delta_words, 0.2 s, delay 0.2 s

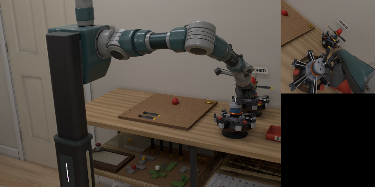R 422 551 1508, -1 100 3, 47 -3 88, 2, tips 17 34 106, 20 57 108, 7 45 63, -10 42 56, -22 41 51. Base. Camera 695, -1 30 95, 100 5 0

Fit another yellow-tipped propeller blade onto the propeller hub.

R right 1 down 4 near 1 tipaway 1 tipleft 1 close 2t501505497i500492496m500499500r500500500l501499501
